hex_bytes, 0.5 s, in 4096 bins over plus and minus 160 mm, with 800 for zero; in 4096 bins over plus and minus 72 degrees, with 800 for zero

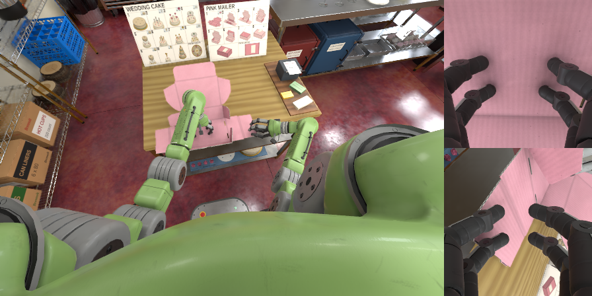R 164 703 437, -83 49 26, -47 -87 14, 25, tips 18 -21 146, 18 20 147, -18 19 147, -18 -19 146. L -115 730 438, -1 100 2, -98 0 -20, 63, tips 18 39 146, 18 -39 145, -18 -34 146, -18 34 146. Base. Camera 1517, 0 91 42, 100 0 0

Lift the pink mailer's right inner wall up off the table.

6CB33772577A73A86BC6580080C8048007F27FC8008008008008008008008008008008008009FB800800800800800800800800800800800800800800800
